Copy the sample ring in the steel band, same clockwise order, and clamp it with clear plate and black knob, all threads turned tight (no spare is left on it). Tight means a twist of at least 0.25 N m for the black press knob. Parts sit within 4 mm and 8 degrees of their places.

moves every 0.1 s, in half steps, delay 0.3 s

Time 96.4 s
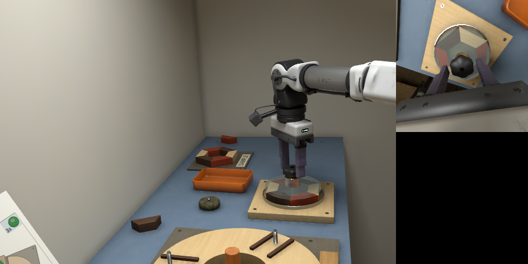C516 R548598478500600500455500589057e594540402

R500500500500442500474
R500500500500468500500
hold
hold
hold
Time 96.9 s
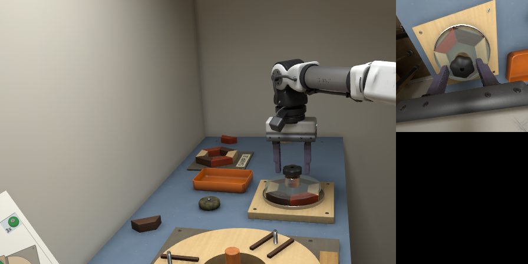C516 R548598478500600500404500528057e595538402

hold
hold
hold
R501500501499518499500
R500500500499542499500
R501500499500572500500e487534495
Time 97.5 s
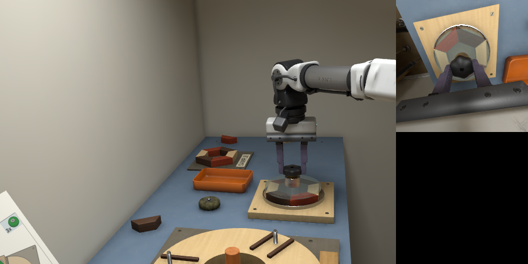C516 R548598478500600500403500524041e595538402

R501500499500596500500
R500500500500608500500
R500500500500610500500
R500500500500610500500
R500500500500612500500
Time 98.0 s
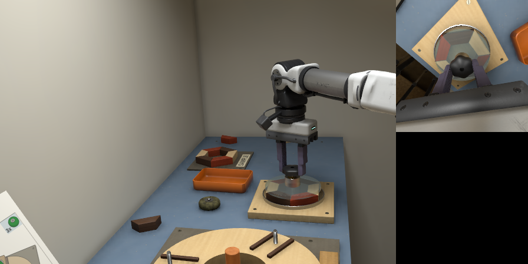C516 R548598478500600500433500574041e593544401

R500500500500612500500
R500500500500612500500e494516500
R500500500500612500500e500500500
R500500500500612500500
R500500500500612500500e501498499
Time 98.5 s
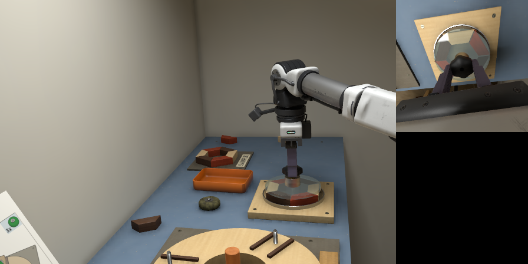C516 R548598478500600500519500598041e590553401

R500500500500612500500e503494497
R500500500500610500500
R500500500500612500500e501498499
R500500500500612500500e503492500
R500500500500612500500e500502500
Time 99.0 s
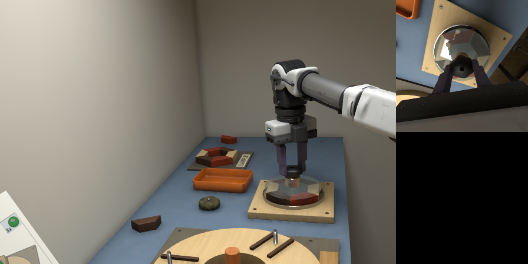C516 R548598478500600500597500523041e590553401

R500500500500612500500e503498497
R501500501500612500500
R501500501500612500500e499508499
R500500500500610500500e504490499
R501500499500604500500
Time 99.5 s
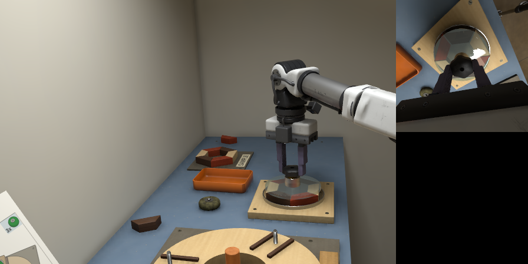C516 R548599478500600500569500428041e590553401

R501500499500594500500e497512500
R503500500500578500500e503492500
R503500500500562500500e506482500
R501500499500544500500
R501500499500528500500
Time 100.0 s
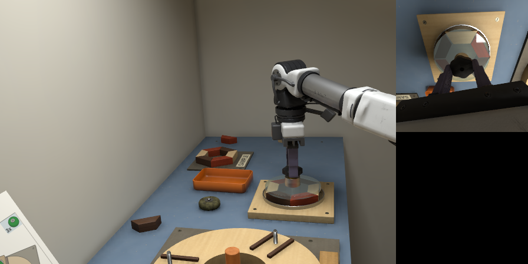C516 R548599478500600500483500401041e589555401

hold
hold
hold
R501500499500504500530
hold
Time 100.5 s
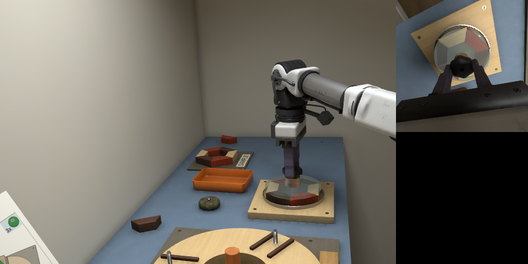C516 R548599478500600500458500409041e590553401

hold
hold
hold
hold
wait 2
R501492501
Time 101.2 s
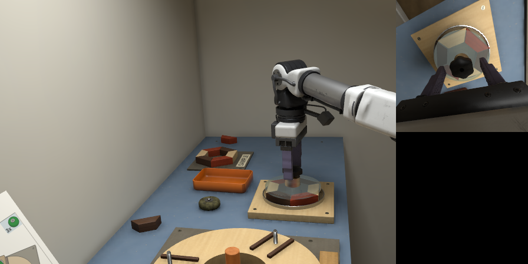C516 R548599478499600500456500410071e590553401

R501478501
R500458500
R500436500501500504500
R504422499502500514500
R510420499502500526500
R510434499502500526500
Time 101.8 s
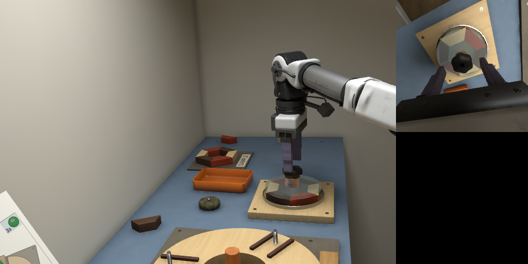C516 R548592478499600500456500410071e590551401

R507456499502500520500
R504476499501500513500
hold
hold
hold
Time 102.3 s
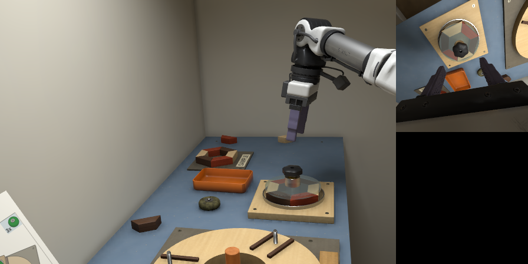C516 R550575478480598502457493410071e596544399

hold
hold
hold
hold
hold
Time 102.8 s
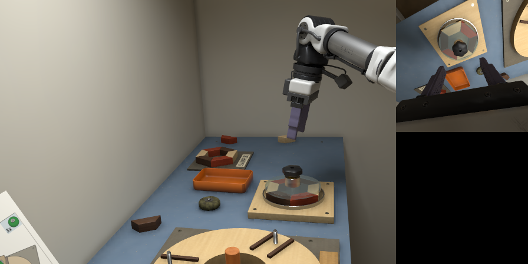C516 R550575478479598502457492410071e597543399

hold
hold
hold
hold
hold
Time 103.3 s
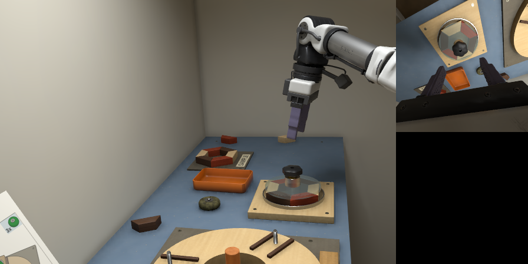C516 R550575478479598502457492410071e597543399

done
